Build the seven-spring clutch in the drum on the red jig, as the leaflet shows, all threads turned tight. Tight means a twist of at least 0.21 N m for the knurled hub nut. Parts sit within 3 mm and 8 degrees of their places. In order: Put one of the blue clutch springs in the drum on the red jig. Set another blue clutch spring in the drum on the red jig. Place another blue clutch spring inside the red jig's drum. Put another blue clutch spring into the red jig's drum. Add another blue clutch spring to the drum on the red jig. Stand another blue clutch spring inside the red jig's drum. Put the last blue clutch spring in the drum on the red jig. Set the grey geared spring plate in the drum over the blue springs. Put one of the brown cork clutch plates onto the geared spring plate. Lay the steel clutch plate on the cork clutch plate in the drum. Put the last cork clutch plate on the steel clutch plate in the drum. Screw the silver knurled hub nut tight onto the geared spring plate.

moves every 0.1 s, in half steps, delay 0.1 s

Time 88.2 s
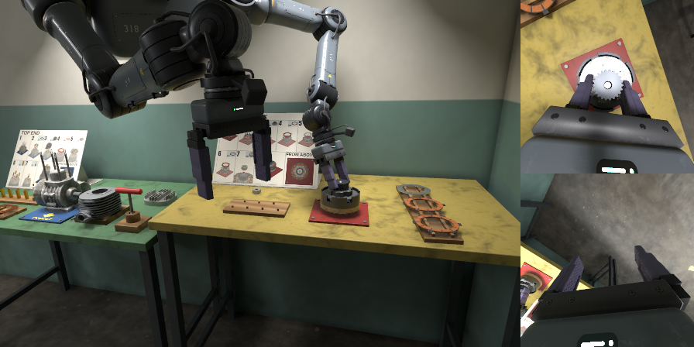C517 R491542369504600500422503437094e426507427 L557586490529590469426500433050e558465561

L502504501
L502508501500500500510
L501504498500500500508
L501500498
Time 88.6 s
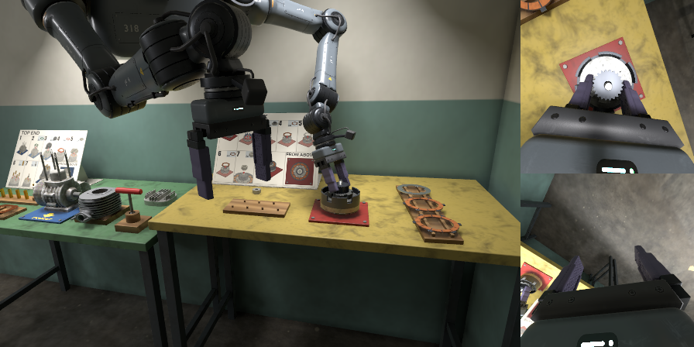C517 R491542369504600500422503437094e426507427 L557588490529590469426500433050e558467561

hold
hold
L499500502
hold
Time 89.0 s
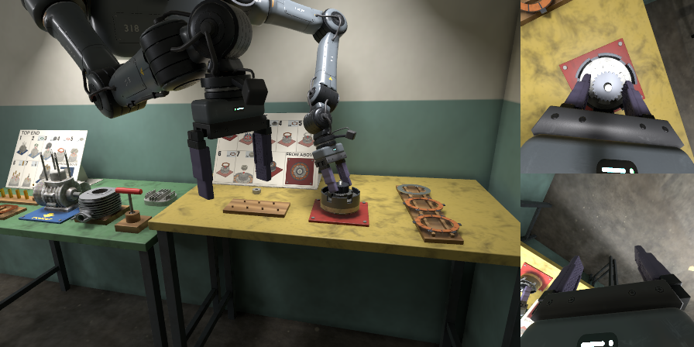C517 R491542369504600500422503437094e426507427 L557588489529590469426500433058e558467560

hold
L499478502
L503454500500498500500
L523436498501492498500
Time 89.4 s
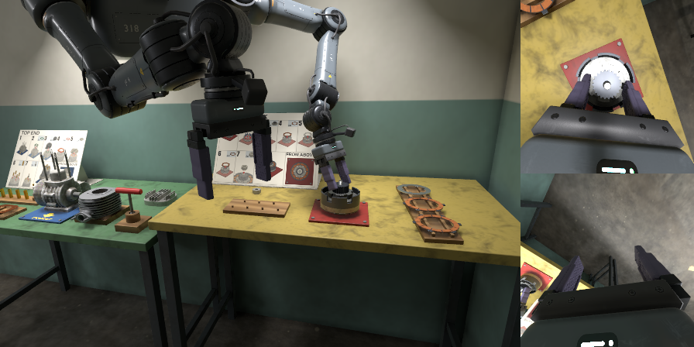C517 R491542369504600500422503437094e426507427 L557584490529590469426500432058e558466561

L543432493501486498468
L570450487503480497500
L588476481503478497500
L596498478503474497500
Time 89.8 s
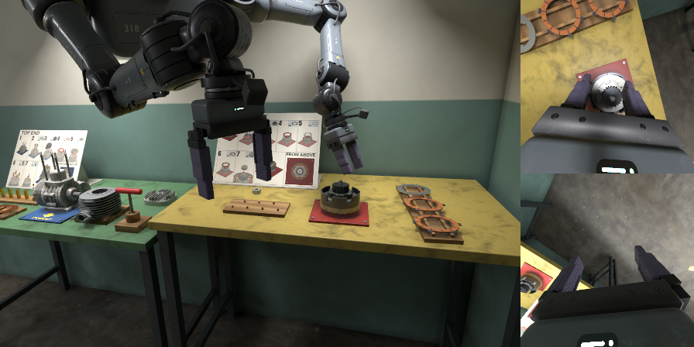C517 R491542369504600500422503437094e426507427 L568573488534590473435502424056e558458564

L598510479503472497500
L596520481504472495500
L595524482504472495500
L592530482504472495500
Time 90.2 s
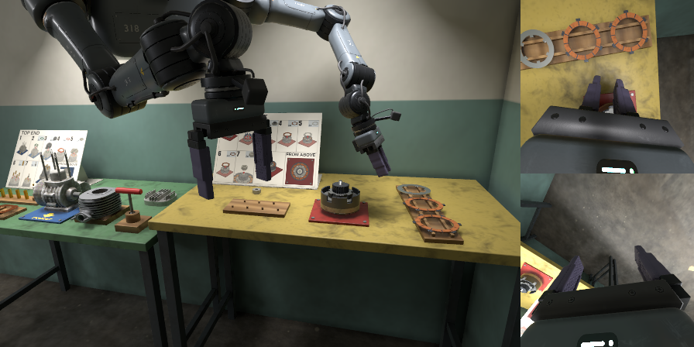C517 R491542369504600500422503437094e426507427 L590576483541590483452506413026e560464557

L591534481504472495500
L588540481504472495500
L584544483503476497500
L574548485503480497500
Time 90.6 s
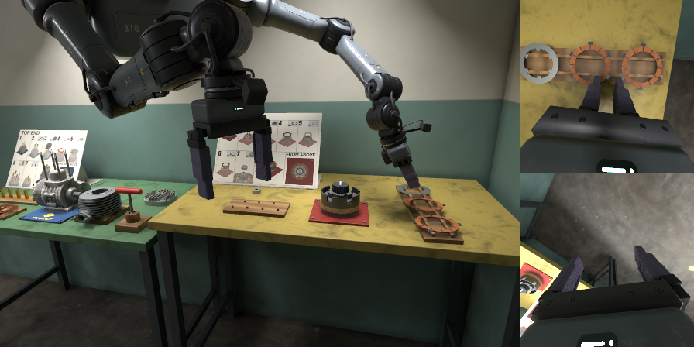C517 R491542369504600500422503437094e426507427 L610584479545589495472509404026e561475544

L563550489503484497500
L536542492503490497500
L513532498
L504518501
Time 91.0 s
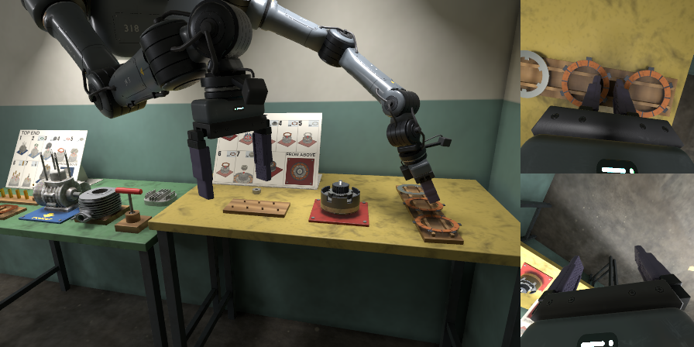C517 R491542369504600499422503437094e426507427 L621593477546589501482511402026e559485530

hold
hold
hold
hold
L497514500
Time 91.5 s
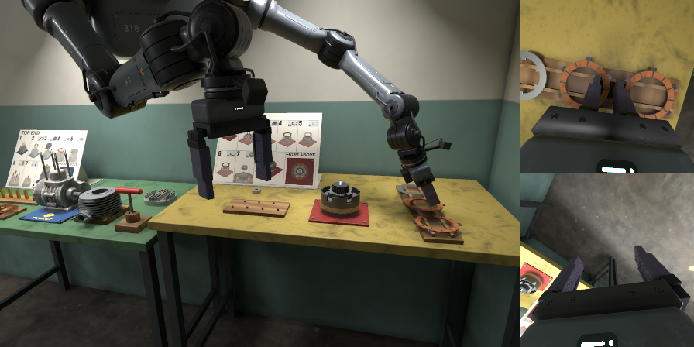C517 R491542369504600500422503437094e426507427 L621595477547588501482511402026e558486529

L497528500
L496532499
L497526500
hold
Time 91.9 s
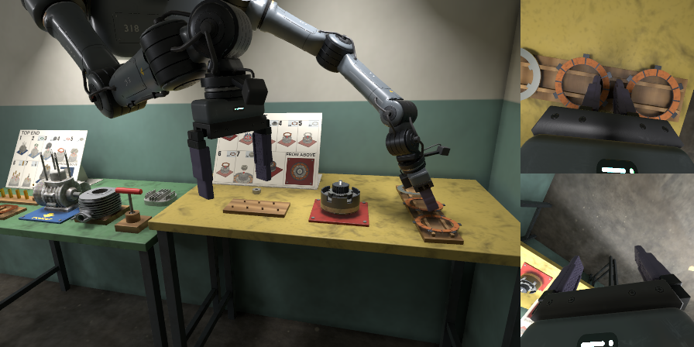C517 R491542369504600500422503437094e426507427 L620599477547588501482511402026e557489526

L502504501
hold
L500500500499498502474
Le503494497
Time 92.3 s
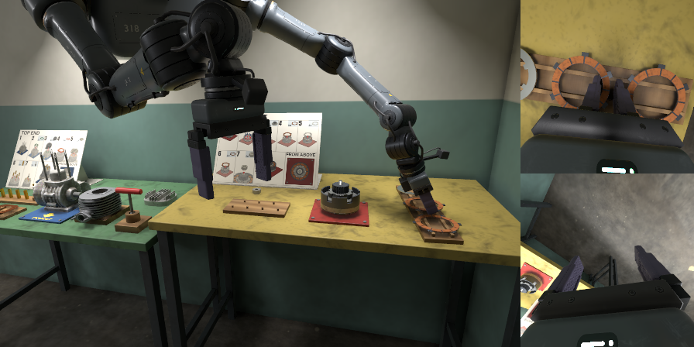C517 R491542369504600500422503437094e426507427 L621601477547588501482511402026e556490525

L500500500500500500500
hold
hold
L500500500
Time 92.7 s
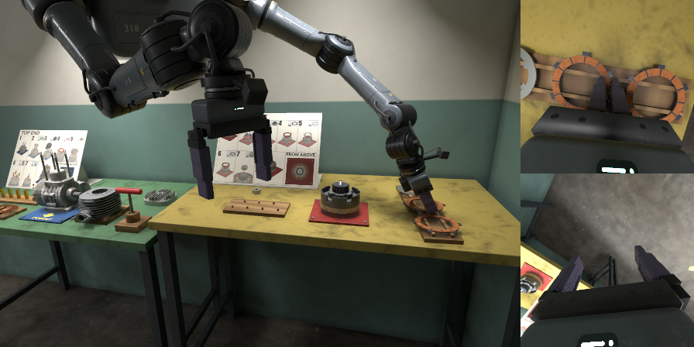C517 R491542369504600500422503437094e426507427 L621601477547588501482510402012e557490525

hold
hold
L500476500
L494450500
L475438502497500500500
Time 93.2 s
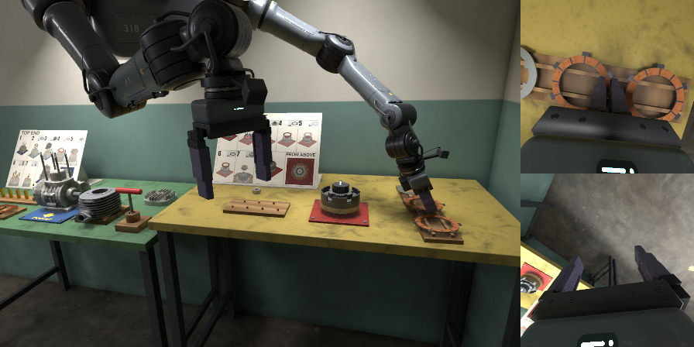C517 R491542369504600500422503437094e426507427 L620599477547588501482510402011e557489526

L444440504496502502500
L418450503496502502500
L406458501493502502500
L401464501493504502500
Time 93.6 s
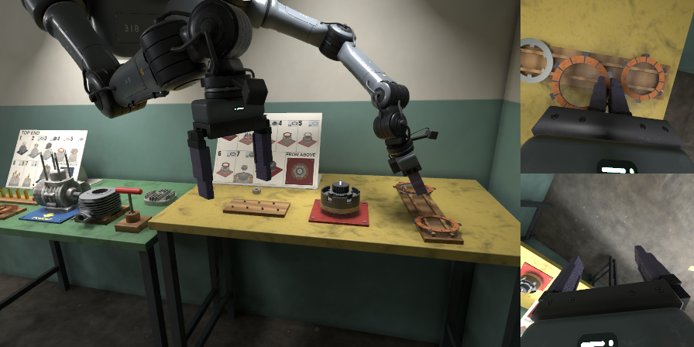C517 R491542369504600500422503437094e426507427 L609586478546589498481508402011e560479539

L400468503493504502500
L398472501492504503500
L398476501492504503500
L397478503493504502500
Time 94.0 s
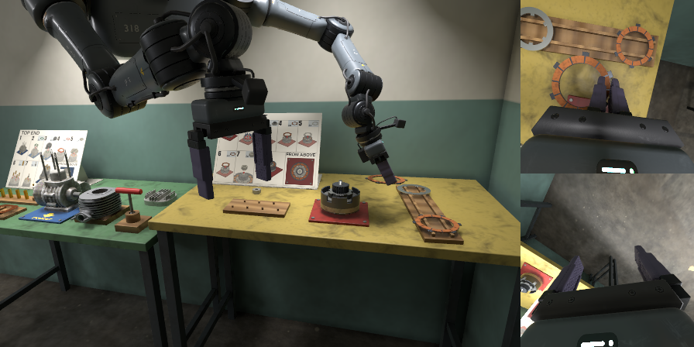C517 R491542369504600500422503437094e426507427 L588579478545589491478501402011e561473548

L397482503493502502500
L398488501493502502500
L408498502496502502500
L438518501497502503500
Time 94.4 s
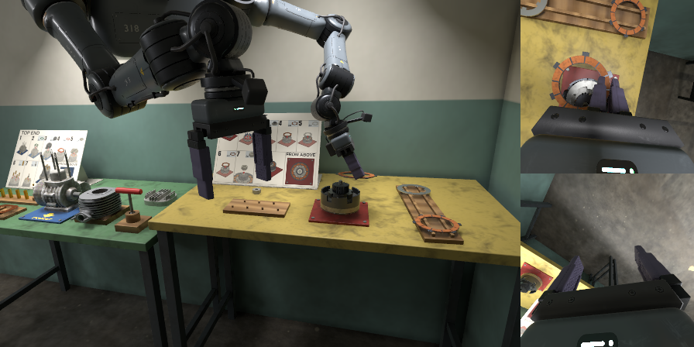C517 R491542369504600500422503437094e426507427 L565574478544589485476495403011e560472552

L470536501
L490540502
L497532500e499510492
L500518500
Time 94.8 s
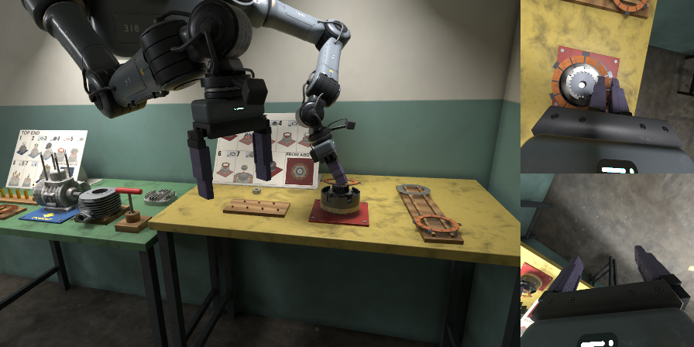C517 R491542369504600500422503437094e426507427 L556581479543589484476494403011e559477551

L501504498498500499500
hold
hold
hold
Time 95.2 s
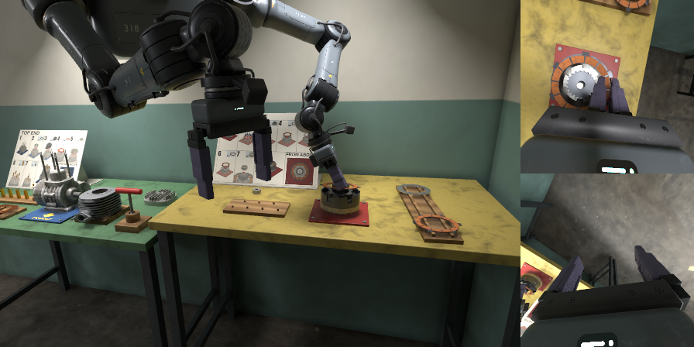C517 R491542369504600500422503437094e426507427 L556583479543589483475493403011e559477550

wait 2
L500506500
L501512498
L500516500
L500516500
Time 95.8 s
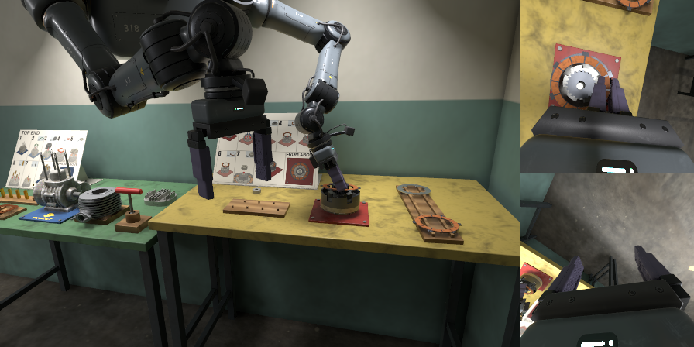C517 R491542369504600500422503437094e426507427 L556584479543589483475494403011e559478550

L500516500
L501512498
L498506499
hold
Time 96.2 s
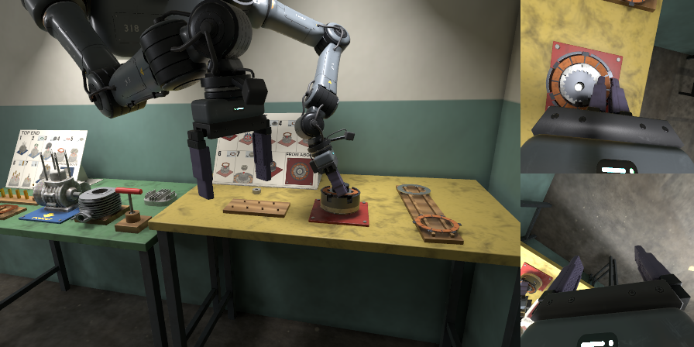C517 R491542369504600500422503437094e426507427 L556588479543589483475494403011e558480549

hold
L500502500500500500510
L500502500500500500505
hold
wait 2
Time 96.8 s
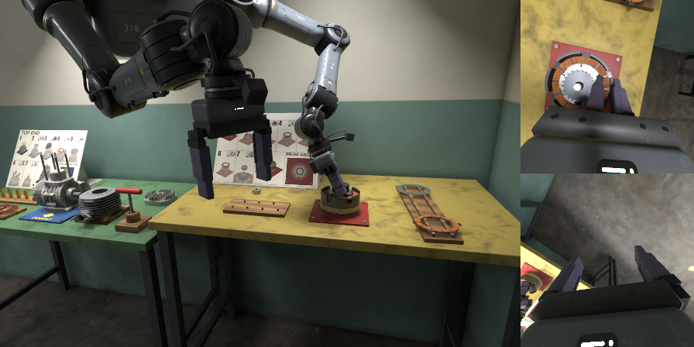C517 R491542369504600500422503437094e426507427 L556588478543589483475494403016e558480549

hold
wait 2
L502478501
L507456504
L538454517503498500500
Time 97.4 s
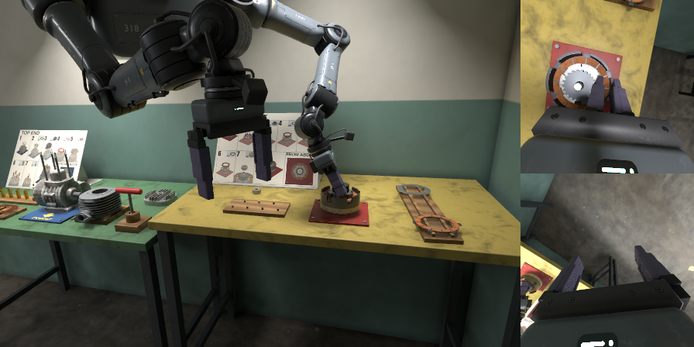C517 R491542369504600500422503437094e426507427 L556586479543589483475494403016e558479549

L572470533506498500510
L591486542506498500500
L595500543504498498500
L595506543507498498500
